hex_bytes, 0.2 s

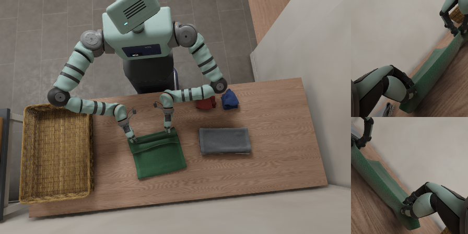R -255 1129 87, 18 87 -46, 33 -49 -81, 1, tips 14 30 105, 19 44 106, 4 43 106. L -61 1128 142, 3 87 -50, -5 50 87, 2, tips 14 -34 103, 17 -49 105, 4 -48 104. Base. Camera 1186, -1 98 20, 100 1 0

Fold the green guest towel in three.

7FF88076D7E37F581CFFF8008008008008008008008008007F677E77480E80F818FFF800800800800800800800800800800800800
